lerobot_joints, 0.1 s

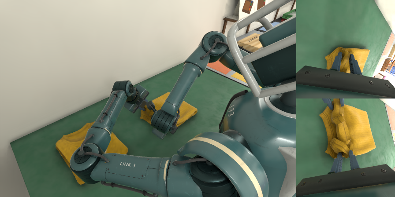R joints 114 -20 -117 94 -81 94 98, 362 32 40, 38 -55 -75, 0 -81 59, 22. L joints 73 34 -73 93 90 -63 -124, 519 29 46, 14 -59 -80, 0 -81 59, 24. Torso joints 255. Base. Camera -35 467 638, 61 -50 -62, -64 -76 -1
{"right_j1.pos": 114.4, "right_j2.pos": -20.4, "right_j3.pos": -117.2, "right_j4.pos": 94.2, "right_j5.pos": -80.6, "right_j6.pos": 94.4, "right_j7.pos": 98.0, "right_grip.pos": 20, "left_j1.pos": 72.6, "left_j2.pos": 34.0, "left_j3.pos": -72.7, "left_j4.pos": 92.9, "left_j5.pos": 90.0, "left_j6.pos": -63.4, "left_j7.pos": -123.9, "left_grip.pos": 22, "t1.pos": 254.9, "forward.pos": 0.0, "left.pos": 0.0, "turn_left.pos": 0.0}

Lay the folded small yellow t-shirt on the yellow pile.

{"right_j1.pos": 114.5, "right_j2.pos": -20.6, "right_j3.pos": -116.9, "right_j4.pos": 93.8, "right_j5.pos": -80.3, "right_j6.pos": 94.6, "right_j7.pos": 97.8, "right_grip.pos": 20, "left_j1.pos": 72.7, "left_j2.pos": 34.2, "left_j3.pos": -72.5, "left_j4.pos": 92.8, "left_j5.pos": 90.3, "left_j6.pos": -63.6, "left_j7.pos": -124.3, "left_grip.pos": 22, "t1.pos": 254.9, "forward.pos": 0.0, "left.pos": 0.2, "turn_left.pos": 0.0}
